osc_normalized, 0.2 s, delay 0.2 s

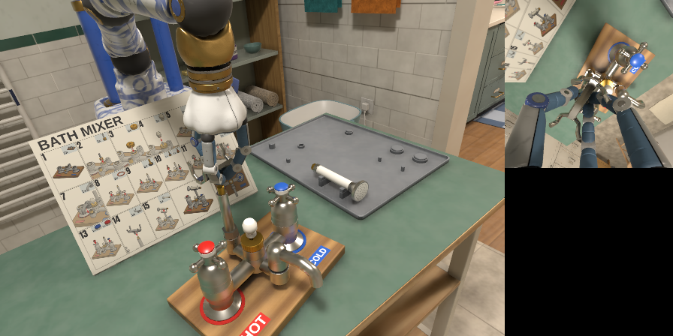R 654 -58 222, -9 -4 -100, 97 20 -10, 13, tips 0 -26 147, 6 3 145, -9 4 145. Base. Camera 1070 -242 498, -74 43 -52, 56 81 -13

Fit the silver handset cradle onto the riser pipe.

[0.002, -0.007, -0.036, 0.004, 0.014, 0.014, 1.00, 0.000, 0.000, 0.000, 0.000, 0.000, 0.000, 0.000, 0.000, 0.000, 0.000, 0.000, 0.000]
